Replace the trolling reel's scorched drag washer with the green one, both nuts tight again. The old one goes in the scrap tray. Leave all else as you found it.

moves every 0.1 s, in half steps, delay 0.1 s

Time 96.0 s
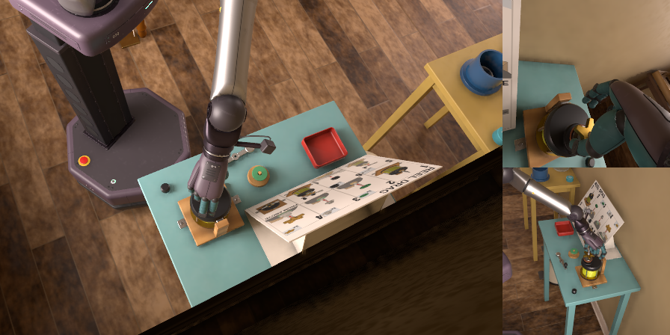C568 R503730324500600500471500404064t516506624i523586626m506586625r490541566l479539559e514642432

R417500481500516500500t498500500e499490464
R436498448500516500500e502508441
R468498429500516500500t498503501e507532435
R507498426500516500500e511554451
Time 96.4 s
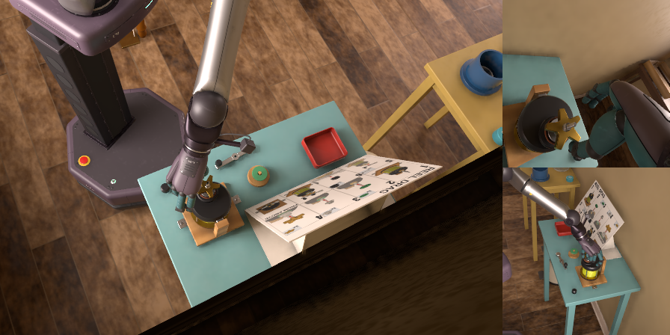C568 R492730321500600500463500407067t515504624i523586626m506586625r490541566l479539559e514642425

R539498441500516500500t500505501e512566470
R562498473500516500500t501505500
R568498510500518500500t503505500
R555498547500518500500t504502500
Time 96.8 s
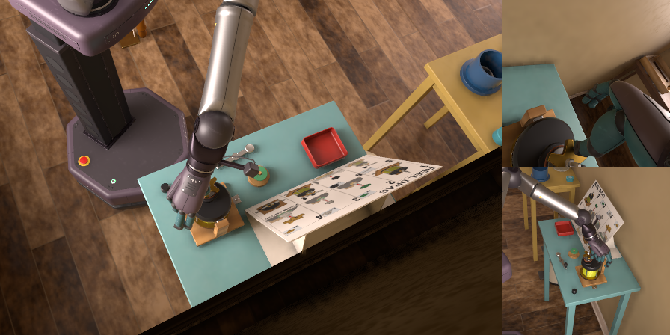C568 R497730312500600500455500411061t511510624i523586626m506586625r490541566l479539559e515652423

R531498572500518500500t504499500
R491500581500516500500t503496500
R455500572500516500500t500495500e496502562
R427498544500516500500t499495500e497498531
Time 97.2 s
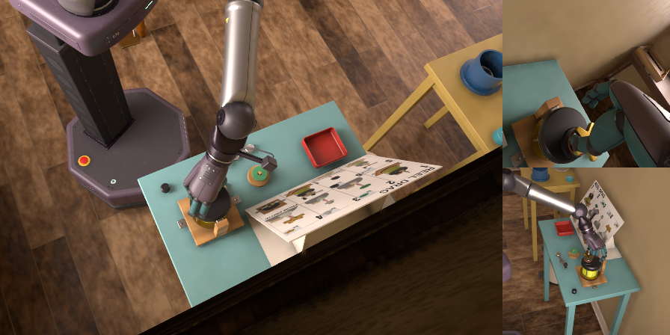C568 R502730323500600500447500415059t518511624i523586626m506586625r490541566l479539559e515654434

R416498510500516500500t497496500
R424498470500518500500t497498500
R445500442500518500500t496500500
R482498428500516500500t497502500
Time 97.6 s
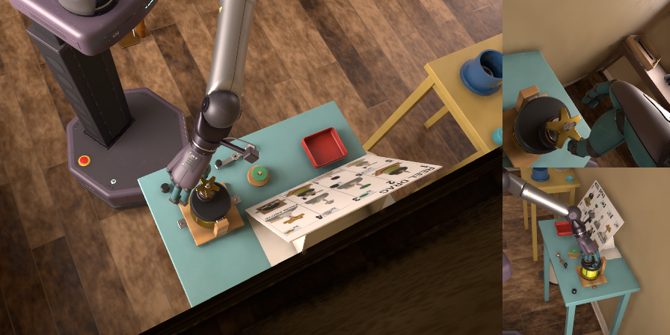C568 R490730324500600500439500421067t516504624i523586626m506586625r490541566l479539559e516654431

R518498431500516500500t499504500
R550498452500516500500t501505500e502538461
R567498484500516500500e502540488
R568498525500518500500t504502501e502530521
